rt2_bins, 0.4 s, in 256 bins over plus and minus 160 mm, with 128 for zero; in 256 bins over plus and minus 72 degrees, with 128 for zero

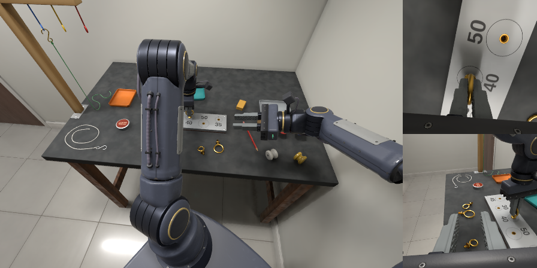R 412 217 215, -43 87 -25, 89 45 4, 30. L 458 482 52, 0 1 -100, -74 -68 0, 5. Camera 32 51 649, 48 40 -78, 64 -77 0

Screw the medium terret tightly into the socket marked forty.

0 128 128 128 128 128 128 186 128 128 128 127 128 36 254
